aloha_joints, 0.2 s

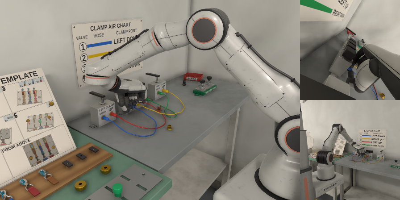R joints -23 41 79 -82 99 94, 703 52 28, 7 -27 -96, 11 -95 28, 0, tips 20 53 153, 26 83 156, 9 64 89, -14 61 79, -31 59 72. Torso joints 430. Base. Camera -100 673 479, 69 -62 -38, -67 -74 0
[-0.395, 0.712, 1.378, -1.431, 1.728, 1.641, 0.00, 0.020, 0.053, 0.153, 0.026, 0.083, 0.156, 0.009, 0.064, 0.089, -0.014, 0.061, 0.079, -0.031, 0.059, 0.072, 0.430, 0.000, 0.000, 0.000]

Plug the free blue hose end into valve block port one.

[-0.395, 0.714, 1.379, -1.431, 1.733, 1.635, 0.01, 0.019, 0.051, 0.153, 0.026, 0.084, 0.156, 0.009, 0.064, 0.089, -0.014, 0.062, 0.079, -0.030, 0.059, 0.072, 0.430, 0.000, 0.000, 0.000]
